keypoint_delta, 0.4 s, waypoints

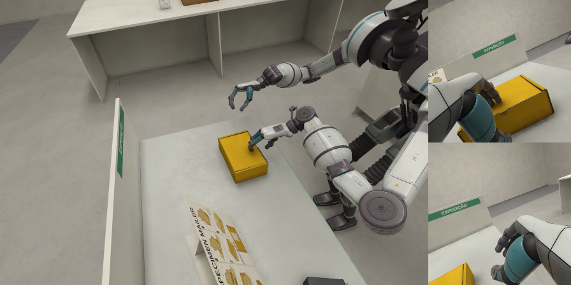R 65 749 1002, -40 62 -68, -90 -14 40, 29, tips 21 33 153, 30 82 154, 5 83 154. L 155 822 770, -38 92 6, 89 35 28, 72, tips 22 -13 153, 30 -104 155, 6 -106 153. Base. Camera 904, -6 71 70, 100 8 0

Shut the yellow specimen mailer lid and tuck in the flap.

R499501500504500498496499501t500501500m500499500 L497461499511503504494499498t500504500i500497500m500496502 B500500500
